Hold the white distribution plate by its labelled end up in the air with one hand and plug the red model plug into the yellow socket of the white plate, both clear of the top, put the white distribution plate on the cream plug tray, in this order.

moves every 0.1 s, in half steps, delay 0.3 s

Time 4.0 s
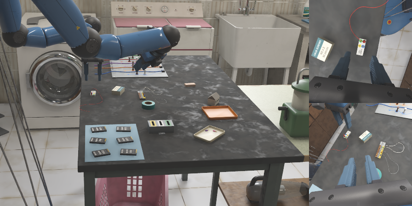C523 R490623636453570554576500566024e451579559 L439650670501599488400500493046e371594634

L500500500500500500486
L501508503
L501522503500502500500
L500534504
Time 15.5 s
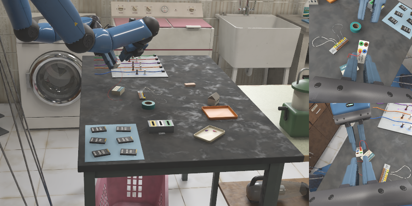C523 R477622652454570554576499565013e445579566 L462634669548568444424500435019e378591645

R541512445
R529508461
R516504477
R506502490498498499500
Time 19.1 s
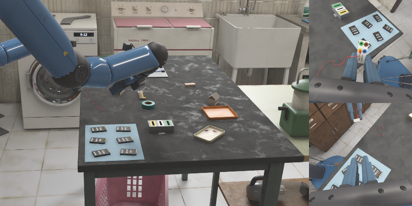C523 R471625575441570541557500582013e453579491 L437634601560567457442500418019e362591556

B502458532
B503453537
B504448542
B505444545
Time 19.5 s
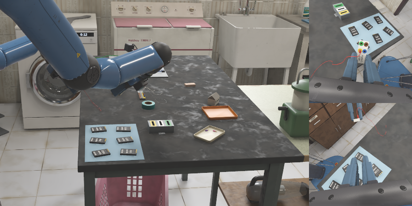C523 R473625572438570536550500586013e462579487 L437634594564568463449500414019e366591544

B505441548
B505439549
B505437550
B505437550
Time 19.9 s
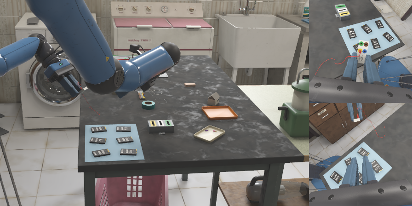C523 R478625568434570527538500593013e478579482 L439634586568568472462500408019e375591526

B504439549
B504441547
B504444545
B504448542
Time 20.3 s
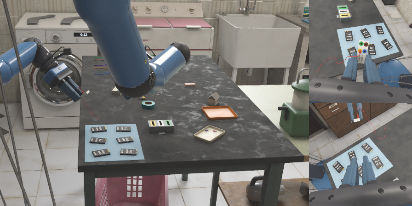C523 R484625564430570517523500597013e497579480 L442634576572568483477500403019e388591507

B503453538
B503459533
B502466527
B501473521
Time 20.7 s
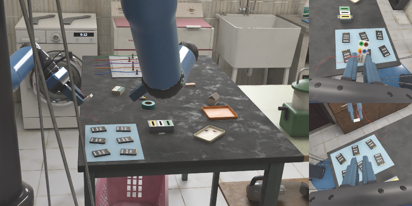C523 R488625562428570507510500599013e513579480 L446634568573568492489500401019e401591493

B501480516
B501489509
B500496504
B501494504
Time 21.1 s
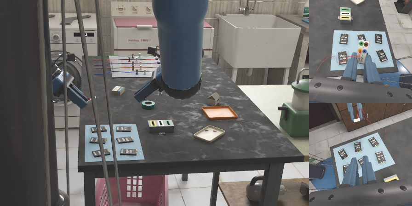C523 R492625562428569502503500600013e521579481 L449634564573568498496500400019e409591486

B504486508
B506477513
B508469518
B511461522
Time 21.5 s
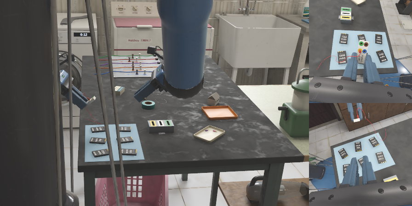C523 R491625562429570501501500600013e524579482 L448634564574567499498500400019e412591485

B513455527
B515449531
B516444534
B517441536
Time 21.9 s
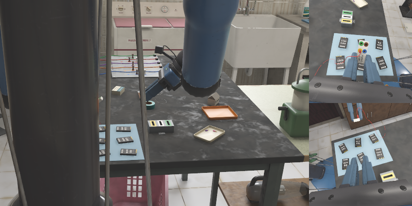C523 R500625564428570496495500600013e537579487 L457634563573568504505500400019e425591482

B519438538
B520436539
B519435540
B519435539
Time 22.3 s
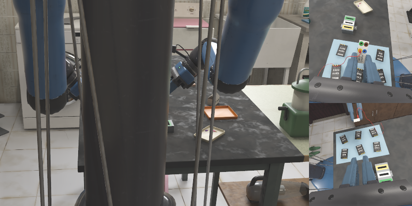C523 R513625569430570487482500598013e558579496 L471634563573568513518500402019e447591478

B519437538
B518440536
B516444534
B514449531
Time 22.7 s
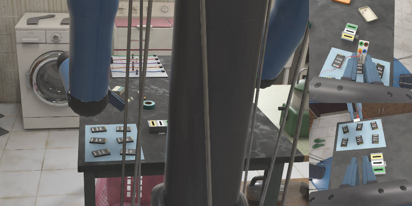C523 R525625575431569480472500596013e579579508 L483634564571568521528500404019e471591478

B513455528
B511461523
B508469519
B506477514
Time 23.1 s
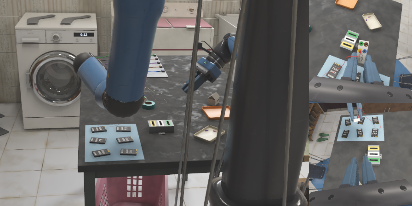C523 R534625581433569473462500593013e594579520 L494634566568568528537500407019e490591479

B504485509
hold
hold
hold
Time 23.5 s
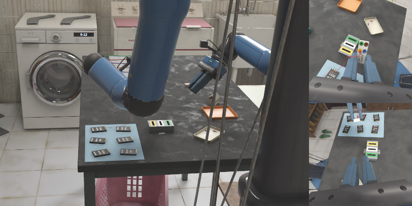C523 R539625585435569470458500591013e601579526 L499634568567568531541500409019e499591480

hold
hold
hold
R521498501500508500500 L517498503487498506500
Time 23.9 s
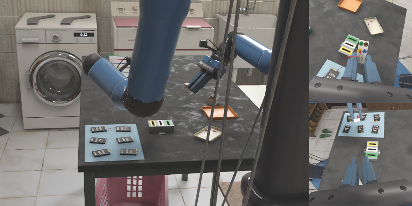C523 R537625584435570470458500591013e601579526 L498634567567568531542500409019e499591480

R539498501500516500500 L533498504474494512500
R563496501500526500500 L552498507464490520500
R581494503500536500500 L570502508457488528500
R595494502500542500500 L584508509462486535500
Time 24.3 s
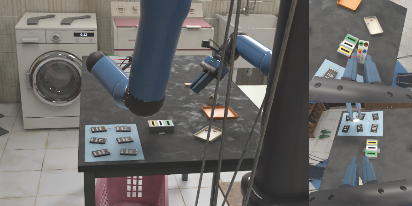C523 R542625585433570474464500593013e604581523 L502634568563573525544493410019e500591482

R601496504500544500500 L588514510470484538500
R603496505500544500500 L586520509479482534500
R600496506500542500500 L583528507488484530500
R598496505500542500500 L581536506495486527500
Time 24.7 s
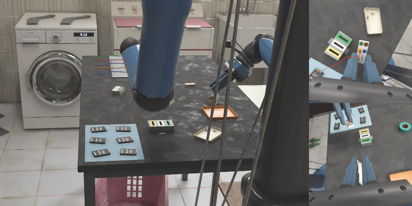C523 R562624586429570496494500600013e613589509 L519636571541591507557481420019e507590488

R594496504500542500500 L580542505499488525500
R582496504500536500500 L575548504503492521500
R567496502500528500500 L572548502504494517500
R548498502500520500500 L560542502505494510500
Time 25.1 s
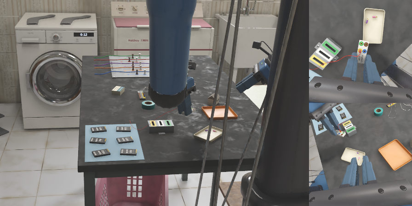C523 R585623587431570519527500596013e619592497 L538644572519598504569490428019e515589491

R529500502500512500500 L546536502506496506500
R513500501 L531526500502498504500
L519514500
L509508501
